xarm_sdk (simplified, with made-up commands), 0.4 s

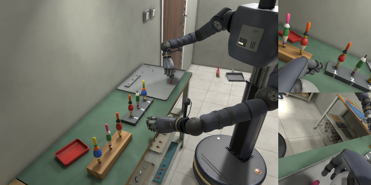R 322 -387 61, 1 3 -100, 33 94 3, 12, tips 15 28 124, 15 66 125, 7 44 74, -10 40 66, -21 39 60. L 665 14 111, -30 -79 -54, -92 38 -4, 96, tips 15 12 123, 21 -106 124, 4 -106 125, -12 -107 122, -28 -104 102. Base. Camera 1077 660 755, -36 -76 -54, -89 46 -5
right.set_servo_cartesian([322.2, -386.7, 60.6, 178.5, -0.1, 160.9])
right.set_gripper_position(102)
right.move_thumb(15.3, 28.2, 124.3)
right.move_index(15.2, 65.7, 125.5)
right.move_middle(6.5, 43.7, 74.5)
right.move_ring(-9.8, 40.3, 66.1)
right.move_little(-21.3, 39.2, 59.7)
left.set_servo_cartesian([665.0, 14.3, 111.2, -175.9, -57.3, -115.7])
left.set_gripper_position(850)
left.move_thumb(15.1, 12.0, 123.1)
left.move_index(21.1, -105.7, 124.2)
left.move_middle(4.0, -106.2, 125.3)
left.move_ring(-12.5, -106.9, 121.5)
left.move_little(-28.1, -104.4, 102.2)
base.move(0.0, 0.0, 0.0)

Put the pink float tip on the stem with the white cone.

right.set_servo_cartesian([323.0, -386.3, 32.1, 178.5, -0.2, 160.9])
right.set_gripper_position(101)
right.move_thumb(15.4, 27.9, 124.3)
right.move_index(15.1, 65.5, 125.4)
right.move_middle(5.7, 43.6, 74.6)
right.move_ring(-9.8, 40.4, 65.5)
right.move_little(-21.0, 39.3, 59.1)
left.set_servo_cartesian([665.2, 14.3, 111.1, -176.0, -57.3, -115.7])
base.move(0.0, -0.3, 0.0)
